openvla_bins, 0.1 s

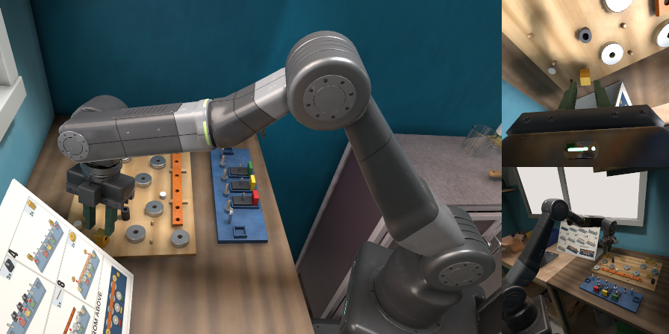R -296 115 709, -22 85 47, 95 30 -10, 31. Base. Camera 1509, 17 -75 -64

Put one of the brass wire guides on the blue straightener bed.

127 131 132 128 127 127 71 128 128 128
